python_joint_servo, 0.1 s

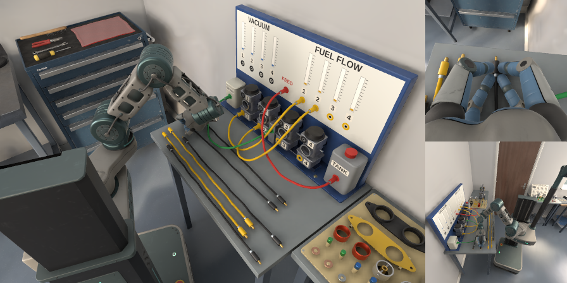R joints 40 63 37 116 -53 44 41, 346 -369 23, 66 29 -69, -16 -85 -51, 15, tips 0 -17 158, 18 0 157, 0 16 157, -16 0 157. Torso joints 549. Base. Camera -591 -283 800, 70 -14 -70, -26 -96 -7
arm.servo_j([0.694, 1.092, 0.651, 2.028, -0.932, 0.762, 0.715])
arm.gripper.move(0.015)
arm.move_thumb(0.000, -0.017, 0.158)
arm.move_index(0.018, 0.000, 0.157)
arm.move_middle(0.000, 0.016, 0.157)
arm.move_ring(-0.016, 0.000, 0.157)
torso.move(0.549)
base.move(0.000, 0.000, 0.000)

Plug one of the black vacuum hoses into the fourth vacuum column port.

arm.servo_j([0.693, 1.090, 0.654, 2.027, -0.930, 0.760, 0.716])
arm.gripper.move(0.008)
arm.move_thumb(0.000, -0.012, 0.158)
arm.move_index(0.014, 0.000, 0.158)
arm.move_middle(0.000, 0.013, 0.158)
arm.move_ring(-0.013, 0.000, 0.158)
